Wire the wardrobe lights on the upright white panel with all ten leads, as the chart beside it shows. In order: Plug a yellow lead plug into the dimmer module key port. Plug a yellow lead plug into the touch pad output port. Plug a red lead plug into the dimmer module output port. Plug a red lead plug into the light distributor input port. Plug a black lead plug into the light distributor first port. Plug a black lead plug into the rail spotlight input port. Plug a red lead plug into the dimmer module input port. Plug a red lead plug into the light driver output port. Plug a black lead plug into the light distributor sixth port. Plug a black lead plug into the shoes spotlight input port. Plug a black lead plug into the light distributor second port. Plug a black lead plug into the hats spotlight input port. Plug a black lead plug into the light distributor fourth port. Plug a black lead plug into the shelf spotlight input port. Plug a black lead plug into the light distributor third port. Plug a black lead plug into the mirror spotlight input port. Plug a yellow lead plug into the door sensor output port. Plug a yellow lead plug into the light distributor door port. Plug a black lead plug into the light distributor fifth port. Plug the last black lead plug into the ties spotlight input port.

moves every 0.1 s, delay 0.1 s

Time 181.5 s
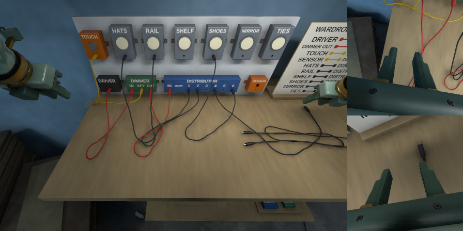C545 R635598363506586551599501486046e629543262 L422568335500586551600500499027e371519256 E500545

R516524509500502499500
R507517504
R501508501
hold
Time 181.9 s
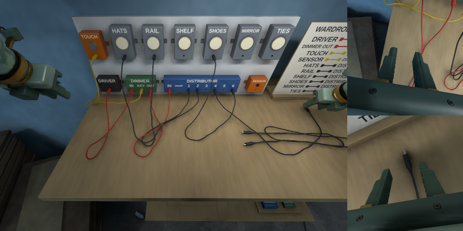C545 R644609367508586550599500484046e624548270 L422568335501586551600500499027e371519256 E500545

hold
hold
hold
R503502500500493500480
R506505500499488500500
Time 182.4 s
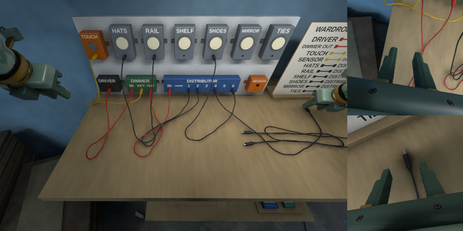C545 R644609367508586550599500484046e624548270 L422568335501586551600500499027e371519256 E500545

R503509499499490500500
R499511500
R499510504
R502508507
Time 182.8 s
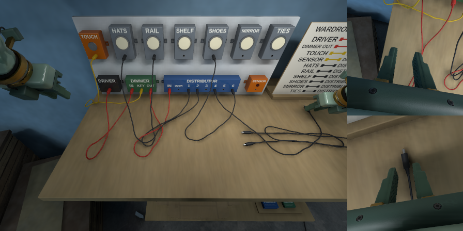C545 R645612368501586550600500496026e622551272 L422568335501586551600500499027e370519256 E500545

R502505507
R502504505500501500474
hold
hold
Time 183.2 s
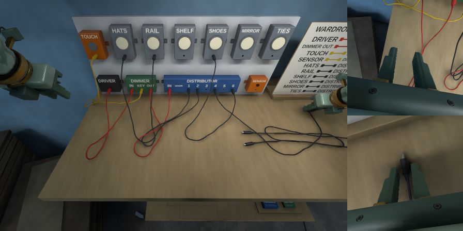C545 R645615371501586551600501496011e618553277 L422568335500586551600500499027e371519256 E500545

R500501500
R500499500
R498493499
R495484497
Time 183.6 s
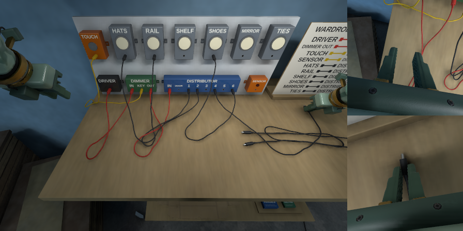C545 R645614371502586550600500496011e617553277 L422568335501586551600500499027e371519256 E500545

R484471490
R471463482500499500500e529476467
R460463474e527475464
R452467469e522480464
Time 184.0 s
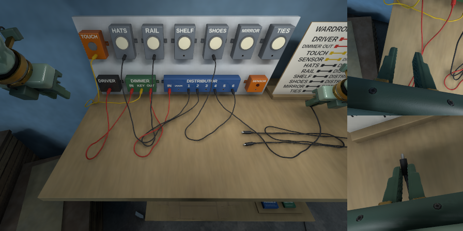C545 R639604367503586551600499495011e626546268 L422568335501586551600500499027e370519256 E500545

R447470468500499502500e516485471
R445474468
R444475469
R443478469499499501500
